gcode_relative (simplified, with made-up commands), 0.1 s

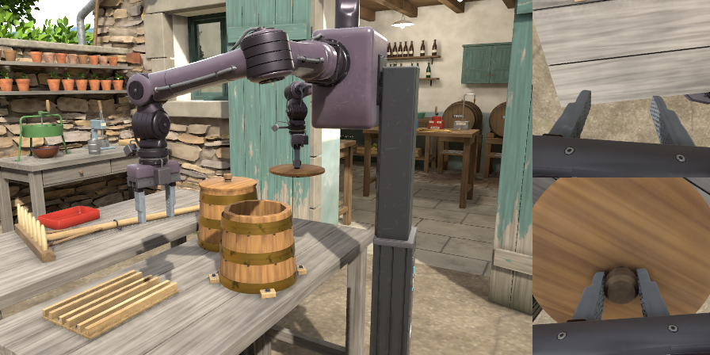R 312 -324 300, 0 0 -100, 37 -93 0, 33. L 370 527 312, 0 0 -100, -38 -93 0, 64. Base. Camera -246 1355 594, 37 -91 -19, -93 -38 -1

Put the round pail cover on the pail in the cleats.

T1 G91 G1 X-1.5 Y26.1 Z0.1 A0.0 B0.0 C0.0 S0.0
T2 G91 G1 X0.7 Y0.2 Z-0.3
